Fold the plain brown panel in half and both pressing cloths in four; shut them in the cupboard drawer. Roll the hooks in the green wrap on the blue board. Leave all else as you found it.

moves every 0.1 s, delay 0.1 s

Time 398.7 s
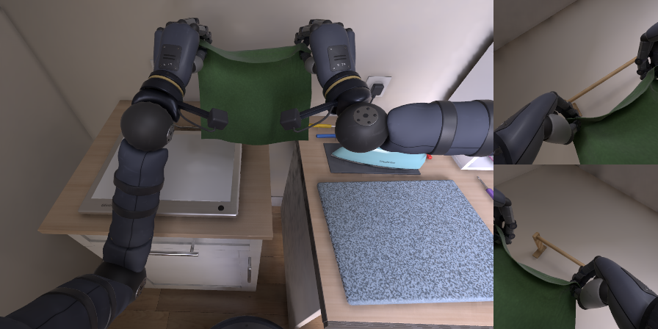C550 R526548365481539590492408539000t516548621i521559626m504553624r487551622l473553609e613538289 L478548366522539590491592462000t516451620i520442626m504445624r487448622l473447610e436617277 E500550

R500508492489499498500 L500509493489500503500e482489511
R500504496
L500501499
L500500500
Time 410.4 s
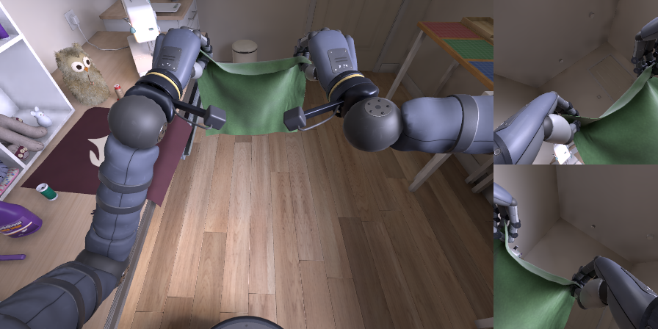C550 R526552362482553583489415552000t517547621i521559626m504552623r487551622l473553609e615535287 L478552363520553583487585449000t515451620i520443625m504445624r487448622l473447610e429613282 E500550

R498500500 L498500500 B500500536
B500500542
B500500548
B500500554
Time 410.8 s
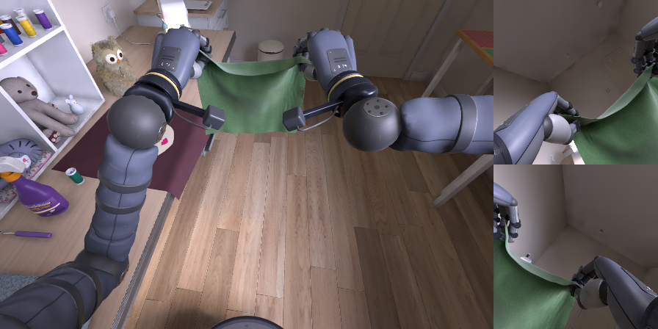C550 R525552362482553583489415552000t517547621i521559626m504552623r487551622l473553609e615535286 L477552363520553583487585449000t515451620i520443625m504445624r487448622l473447610e430613282 E500550

L499500500 B500500559
R499500500 B500500564
B500500568
R499499500 B500500573
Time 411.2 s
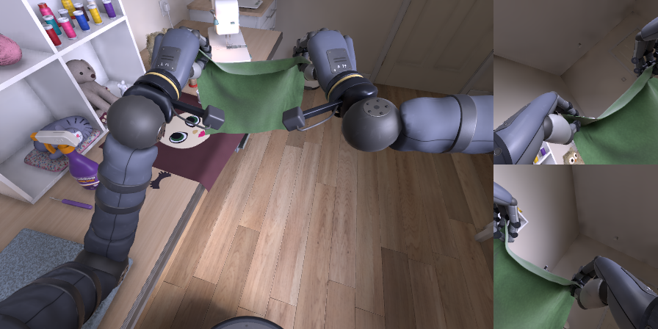C550 R525552362482553583489415552000t517547621i521559626m504552624r487551622l473553609e616535285 L477552363520553582487585449000t515451620i520443625m504445624r487448622l473447610e430613283 E500550

B500500576
B500500579
L499500499 B500500581
B500500584
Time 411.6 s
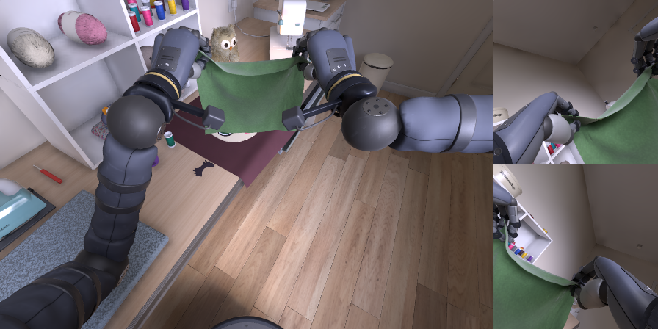C550 R525552362482553583489415552000t517548621i521559626m504553624r487551622l473553609e616535284 L477552363520553582487585449000t515451620i520443626m504445624r487448622l473447610e430613283 E500550

B500500585
B500500586
Rt502517492 B500500586
B500500586
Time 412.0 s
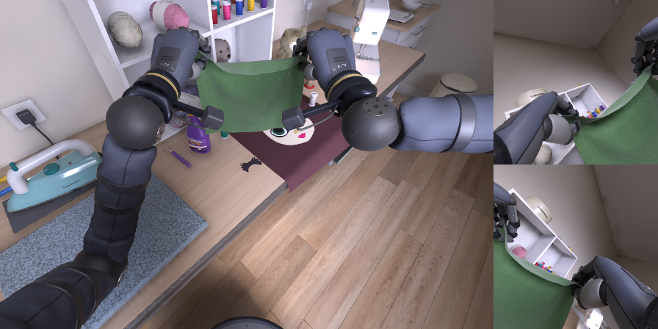C550 R525552362482553583489415552000t517548621i521559626m504553624r487551622l473553609e616535284 L477552363520553582487585449000t515451620i520443626m504446624r487448622l473447610e430613283 E500550

B500500585
Ri499481493m500496498 B500500584
B500500582
Rl500499500 B500500579
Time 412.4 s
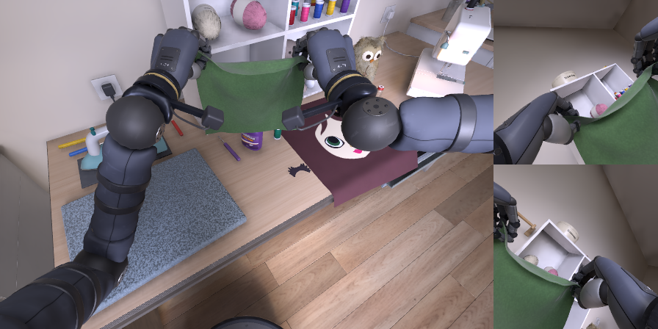C550 R525552362482553583489415552000t517548621i522559626m504553624r487551622l473553609e616535284 L477552363520553582487585449000t515451620i520442626m504446624r487448622l473447610e430613283 E500550

Rt501518491m500495497r500499500 B500500576
B500500573
B500500568
Rm501495498 B500500563
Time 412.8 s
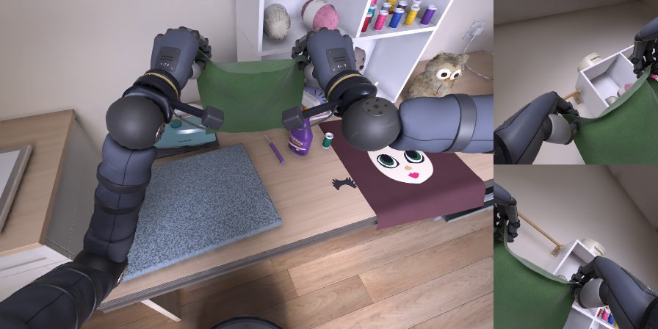C550 R525552362482553583489415552000t516548621i523558626m503553624r487550622l473552609e616535285 L477552363520553582487585449000t516451620i520442626m504446624r487448622l473447610e430613283 E500550

L501500500 B500500558
B500500554
B500500548
R501500499 B500500541
